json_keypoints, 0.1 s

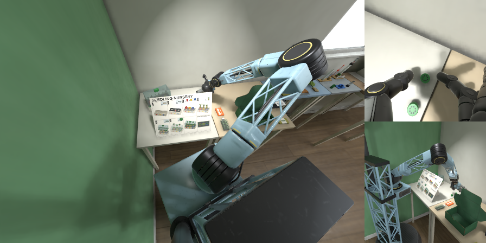R 702 -386 64, 57 5 -82, 9 -100 0, 51, tips 0 -38 175, 30 124 157, 0 36 178, -30 124 157. Base. Camera 4 170 843, 51 -26 -82, -46 -89 0
{"arm": {"points": [633.4, -392.1, 162.5, 698.2, -350.4, 63.9, 704.9, -421.4, 64.0], "thumb": [0.0, -38.2, 175.4], "index": [30.3, 124.1, 157.3], "middle": [0.0, 36.5, 178.1], "ring": [-30.3, 124.3, 156.8]}, "base": [0.0, 0.0, 0.000]}

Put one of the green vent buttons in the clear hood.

{"arm": {"points": [633.0, -393.1, 159.3, 698.2, -355.0, 60.7, 704.1, -418.9, 60.8], "thumb": [0.0, -34.2, 175.4], "index": [30.3, 124.4, 157.0], "middle": [0.0, 31.5, 178.1], "ring": [-30.3, 123.6, 157.6]}}
